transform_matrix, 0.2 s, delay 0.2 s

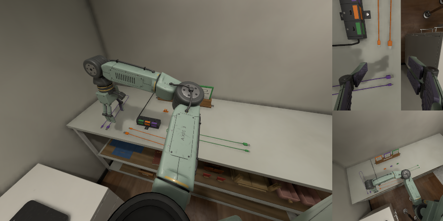R 728 70 147, -1 0 -100, -79 62 1, 80. Base. Head -20 41. Camera 235 -29 543, 71 -26 -66, -34 -94 0
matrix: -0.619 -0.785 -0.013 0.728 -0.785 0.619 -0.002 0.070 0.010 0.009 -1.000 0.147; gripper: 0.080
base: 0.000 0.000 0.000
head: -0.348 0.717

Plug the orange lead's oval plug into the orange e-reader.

matrix: -0.650 -0.760 -0.003 0.745 -0.760 0.650 -0.003 0.071 0.004 0.000 -1.000 0.111; gripper: 0.027
head: -0.346 0.717
